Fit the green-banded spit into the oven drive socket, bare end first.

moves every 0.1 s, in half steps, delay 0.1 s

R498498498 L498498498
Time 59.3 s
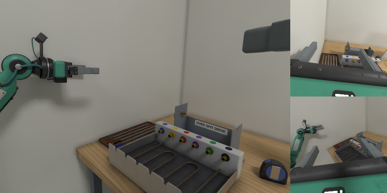C514 R537501299467508594594504532110e542573197 L452519413577506563563499422110e366581329

R498494498 L498494498
R498482498e500484500 L498482498e502484502
R498466498e498468500 L500466498e502466500
R498454496e500456500 L500452496e502456502
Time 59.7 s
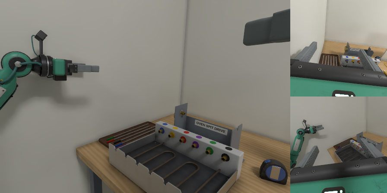C514 R537498300467508594594504532110e543572197 L452516414577506563563499422110e366580330

R498446496e508450504 L498444496e502454510
R500448498e508452504 L498448498e502456510
R500456498e502458502 L498456500e502458502
R498460498e498462500 L498460498e502460498
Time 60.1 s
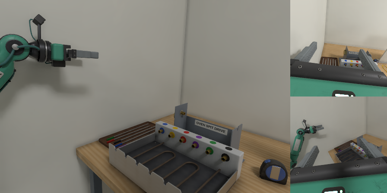C514 R537487300467508594595504532110e544561197 L452505414577507563563499422110e366570331

R498458498e500460500 L498458496e500460500
R498460498e500460500 L498458498e500460500
R498462496e496462498 L500462498e502460498
R498472496e488468494 L500472498e500464488
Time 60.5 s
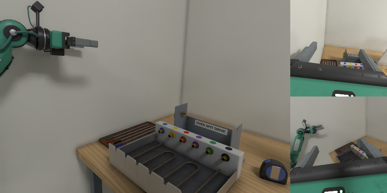C514 R537479300467508594594504532110e544552197 L451497414577506563563499422110e366561331

R500486498 L498484498e500478490
Le500496498
R498498498
hold
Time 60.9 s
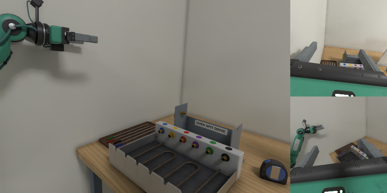C514 R537476299467508594594504532110e542548196 L451494413577506563563499422110e366556329

hold
L502512498496500502496
L506528498490500506488
L512546502484498508500
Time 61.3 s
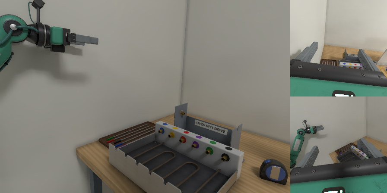C514 R537476300467508594594504532110e542548197 L452496414577509563563498422098e366556329

L518562504480498511490
L522578507476500513500
L522588507472500515490
L522588507470498517500
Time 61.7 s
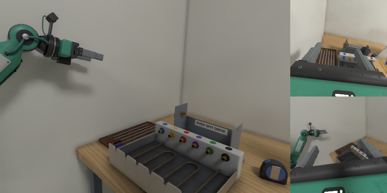C514 R537476300467508594595504532110e542548197 L457512415575526560564491424079e368557329

L522590507468498517490
L522588507470500517500
L522586509471500519491
L522582515475498521500
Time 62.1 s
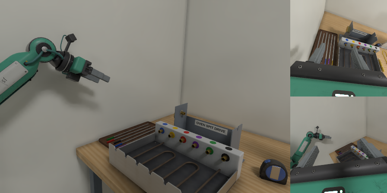C514 R537476300467508594595504532110e542548197 L462532417570549552566482427059e371558332

L523578523481496524491
L525574531487496528500
L525568537491498532492
L523564543495498534500
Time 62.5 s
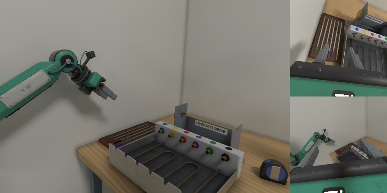C514 R537476300467508594595504532110e542548197 L468549424557568546571487431042e375557341

L523562545497498534491
L525560545497498534500
L525558545497496534492
L525558545497496534500e540468573
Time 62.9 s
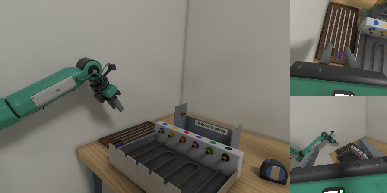C514 R537476300467508594595504532110e542548197 L474564434537582545574504433025e383554355

L525558543497498534493e530452583
L519560545497498534500e532446583
L498500500500500500496
hold
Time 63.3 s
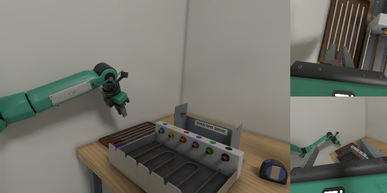C514 R537476299467508594594504532110e542548196 L477571439524586544574513434014e388549365

hold
hold
hold
hold
Le516514486
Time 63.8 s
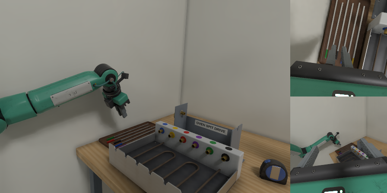C514 R537476299467508594594504532110e542548197 L477572439524587544573514433014e389549365

Le533528471
Le543534463
Le545530465
hold
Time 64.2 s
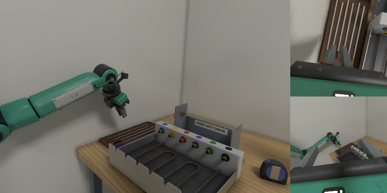C514 R537476300467508594594504532110e542548197 L477572439524587544573513433014e394554360

hold
hold
hold
R498494498 L498500498
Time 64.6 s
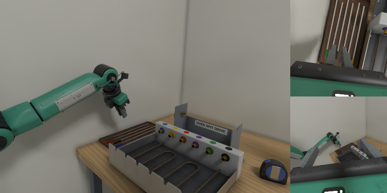C514 R537476300467508594594504532110e542548197 L477572439524587544573513433014e397556357

R498486498e500486502 Le506492492
R498476498e498476500 Le504482488
R498470496e498470500 Le500474490
R498468496e498468500 L498500496e496470492
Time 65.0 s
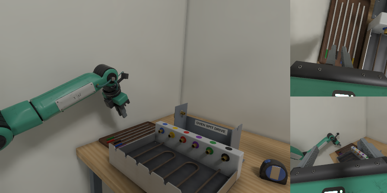C514 R537473300467508594595504532110e543545197 L477572439524587544573513433014e398554356

R500462498e500464500 Le494466494
R500462498e500462500 Le494462496
R498464496e500464500 Le494464498
R498466496e500468502 Le494466498
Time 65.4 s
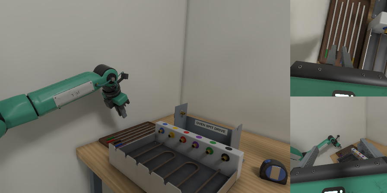C514 R537465300467508594594504532110e542536196 L477572439524587544573513433014e396545354

R498470498e500472502 L498496498e496470500
R498478498e500478502 Le498478500
R498486498e500486502 L498496498
hold
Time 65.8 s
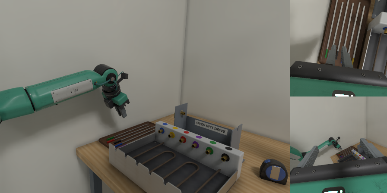C514 R537459300467508594594504532110e542531196 L477572439524587544573513433014e395540354

R500496496
hold
hold
R498498498 L500498500
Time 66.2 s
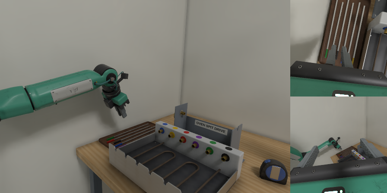C514 R537459300467508594594504532110e542531196 L477572439524587544573513433014e395540354

L502506504500500504500e506492516
L504514512498500510500e507484532
L505524522496500516500e517476548
L507534528495500520500e526470557
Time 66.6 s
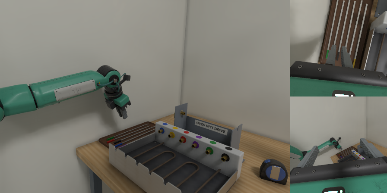C514 R537459300467508594595504532110e542531197 L478574441519588543573516433014e395538357

L507540534495498524500e536466557
L505544534495498526500e547468553
L501544528497500520500e543474541
L499540522498500514500e535480529
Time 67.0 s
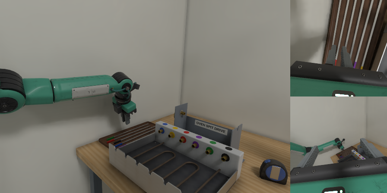C514 R537459300467508594595504532110e542531197 L480585449503592540569527433014e403531369

L496536514498500508500e523482523
L494530508e510484518
L494522506e504488514
L494514502e502492512
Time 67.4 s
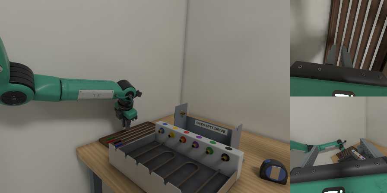C514 R537459300467508594595504532110e542531196 L479593453498592539568530433014e407527374

L498506500
hold
L500496496
hold
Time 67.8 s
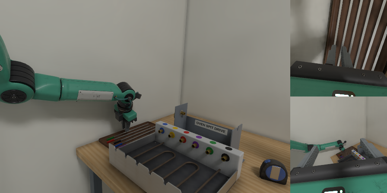C514 R537459300467508594595504532110e542531196 L479595453498592539568530433014e407526376

L498498498
L494502504502500502500
L488508508502500502497e502490512
L486514510e498482518
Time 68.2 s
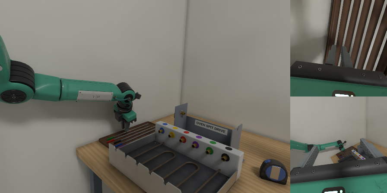C514 R537459300467508594594504532110e542531197 L478595454497592539567531433014e407526376

L484516510500502502500e497480520
L488514506e500486514
L490508504502500500500e502490510
L498502500
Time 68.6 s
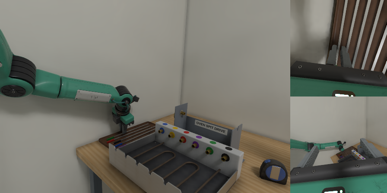C514 R537459300467508594595504532110e542531197 L475599456497592540567532433011e405522379

L498498498500500500500
hold
hold
hold
hold
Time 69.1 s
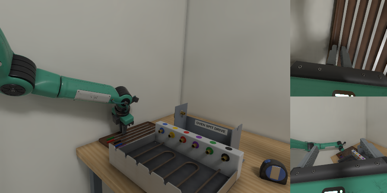C514 R537459300467508594594504532110e542531196 L475600456497592540567532433011e405522380

L500496496
L500494496
hold
L498496498
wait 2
L496500500
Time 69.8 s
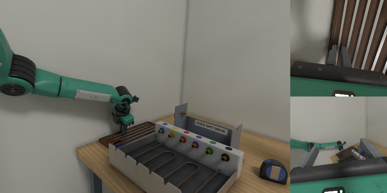C514 R537459300467508594594504532110e542531196 L475599456497592540567532433011e405522380

L496504500
L496506502e506494506
L498506502e506492510
L496504506e506490510
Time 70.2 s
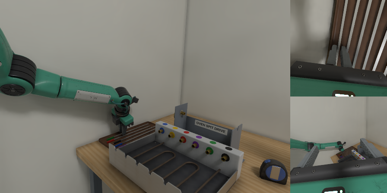C514 R537459299467508594594504533110e542531196 L475601456497592540567532432011e405522380

L494510504e506492508
L492508506e506492506
L496500502e506502498
L496500504
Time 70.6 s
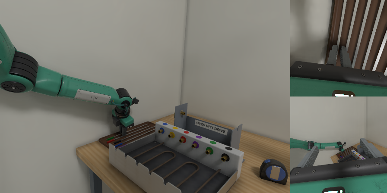C514 R538459298467507594595504532110e543531197 L475601456497591540567532433011e405520382

R494498504
hold
R494498502
hold
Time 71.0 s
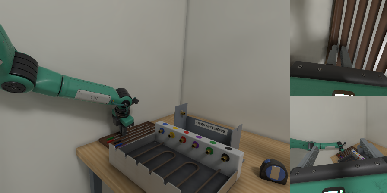C514 R538459299467507594594504533110e542531197 L475601456497592540567532433011e405520381

L494500502500500498500
L494502504496500496500
L492502504494500494497
hold
hold
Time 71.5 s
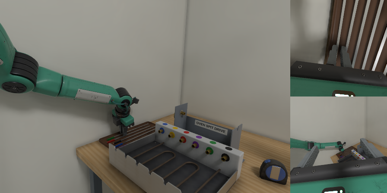C514 R538459299467507594595504532110e542531196 L476602455499593538567529432010e405520382

hold
hold
L486502504498498498500
L490502502496498496500
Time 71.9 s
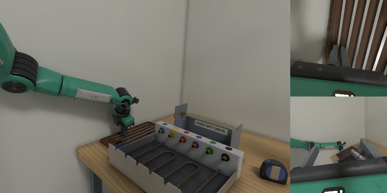C514 R538459299467507594594504532110e543531197 L477601455500593537568527432007e404520381

L492502498492498492500
L494504498488500488500
R488496502 L490506500490500490500
L482506504494500494493
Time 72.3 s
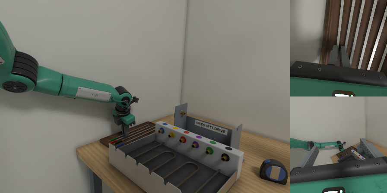C514 R539459299467507594594504532110e542531197 L479601454505595532569519430007e404520382

L480506503496500496500
R484496506
hold
R484494506
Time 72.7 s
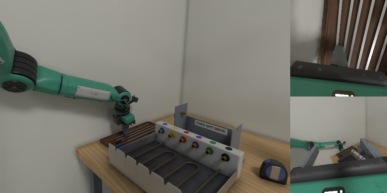C514 R539459299467507594594504532110e543531197 L479601454508595530569516430000e403520382

hold
L476508507500498500500
hold
hold
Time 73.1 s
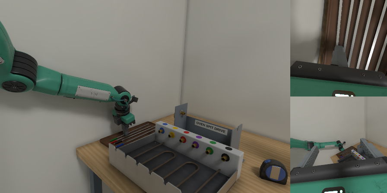C514 R539459299467507594594504533110e543531197 L479601454508595530570516430000e403520382

L480508507
R486492506 L480504507
R488484506e500488500 L480496505e510490500
R488478506e500482498 L480488505e510482500
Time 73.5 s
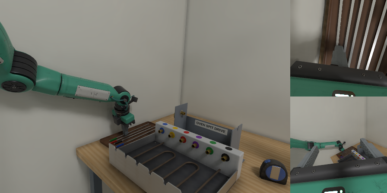C514 R539458299467507594594504533110e543530197 L479601454508595530570516430000e403520382

R486480504e498484498 L478484511e510480502
R486494502 L492500502500500500500
R486492504
hold
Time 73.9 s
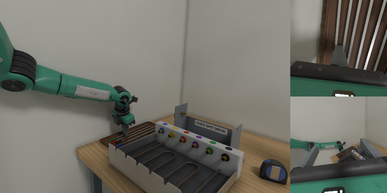C514 R538457299467507594594504533110e543529197 L479601452508595529569515430000e403519381

L488502504
R490498504
L494500502
Le516514488
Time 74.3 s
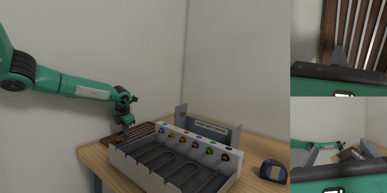C514 R538457299467507594594504532110e543529197 L479601452508595529569516430000e404519381

L494502504e519522480
R500498500 L500502500e518518482
L504498496e506496504
L504498494
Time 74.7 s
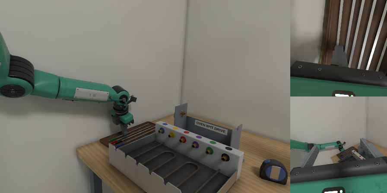C514 R536457300467508594595504532110e543529197 L478601453508595529570515430000e405522378

hold
hold
R492496500 L492498500
R494498500 Le506508492
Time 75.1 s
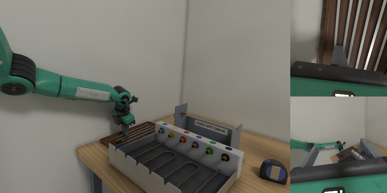C514 R538457299468508594595504532110e543529196 L479601453508595529569515430000e405521379

L498496498e517522478
Le525530469
Le527530467
L500498498e529530467
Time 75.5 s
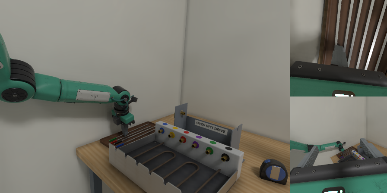C514 R537457300467508594595504532110e543529197 L478601453508595529570515430000e407525375

Le533528467
Le535526467
L498498498e529518475
Le516508488
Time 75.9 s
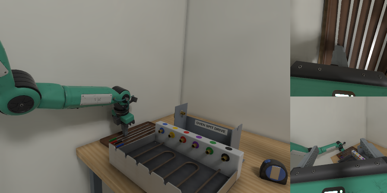C514 R537457300467508594594504532110e543529197 L479601453508595529570515430000e413531368

hold
hold
L498492500500500500510
L498488502500498500514e496490512
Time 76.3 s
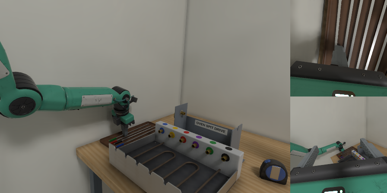C514 R537457300467508594594504532110e543529197 L478601453508595529570515430000e414533366

L498490506502492500500e500488518
L496494510502488502500e506488516
L498496506
hold
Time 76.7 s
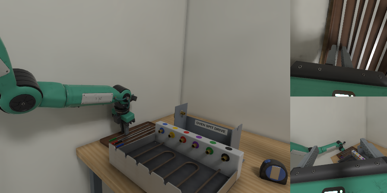C514 R537457300467508594595504532110e543529197 L478600455505595530573517434014e414531369

hold
hold
L498500498
L496504498e500494506
L498506498e498492510
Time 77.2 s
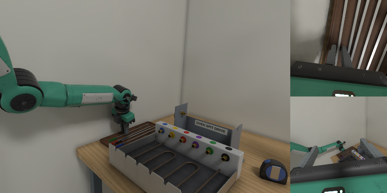C514 R537457300467508594594504532110e543529197 L478600455505595530573516434014e414530369

L496506500e500492510
L496508500e500492510
L498508500e502492510
L500496498e506500500
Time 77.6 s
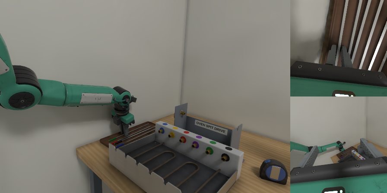C514 R537457299467508594594504532110e543529197 L477602455505595530573516434014e412529371

hold
hold
hold
hold
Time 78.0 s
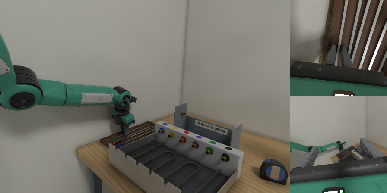C514 R537457300467508594594504532110e543529197 L478602455505595530573516434014e413529371

hold
L500498498
L500500498500500500494e502494508
Le500494508
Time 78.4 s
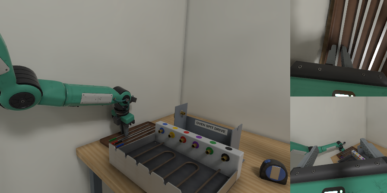C514 R537457300467508594594504532110e543529197 L477602455505595530573517434013e413529371

hold
L498498500
hold
L498498498500498498500
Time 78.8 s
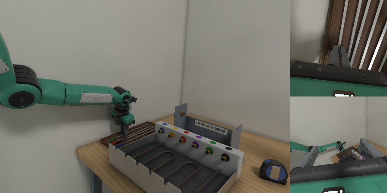C514 R537457300467508594594504532110e543529197 L477602455505595530573516434006e412528372

L498500498498498496500e498492508
L500500498498500496500
hold
hold
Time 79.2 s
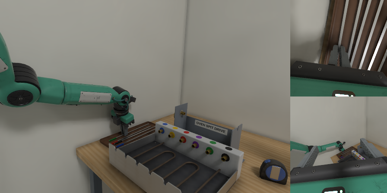C514 R537457300467508594594504532110e543529197 L477602455507596529574514434006e411527373

hold
L498498498500500500495
hold
hold
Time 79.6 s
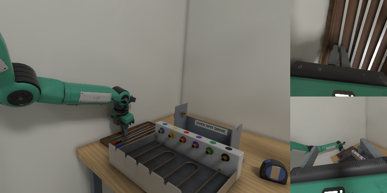C514 R537457300467508594594504532110e543529197 L477602455507596528574514434005e411527373

hold
hold
L500500498
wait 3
L502488496
L506476492e490490512
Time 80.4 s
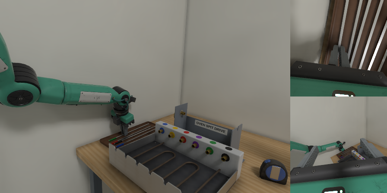C514 R537457300467508594594504532110e543529197 L477602455507596528574514434005e411527373

L512458490500498498500e481480524
L520442487500494496500e479472529
L533430481500488494500e485466534
L543422479498482492500e499476526
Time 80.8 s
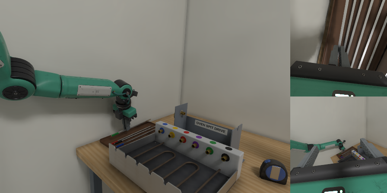C514 R537457300467508594594504532110e543529197 L482590452508595529578512438005e405522379

L555418475498476490500e518488514
L565418474498470488500e528484517
L573422474498468486500e538482517
L575426472498468486500e544480519
